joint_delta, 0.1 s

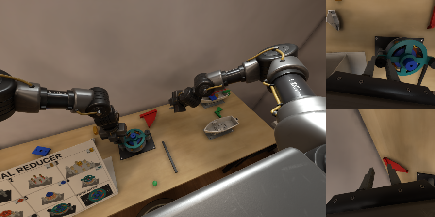R joints 91 45 -120 110 -29 -37 56, 601 -257 154, 62 16 -77, -78 16 -60, 37. L joints 96 4 -125 94 -55 4 -12, 495 72 110, 0 0 -100, -19 -98 0, 28. Torso joints 819. Base. Camera 123 -28 712, 62 -23 -75, -35 -94 0

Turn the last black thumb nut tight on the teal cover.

R500500500501500500500500 L518488469506533512205472 B500500500
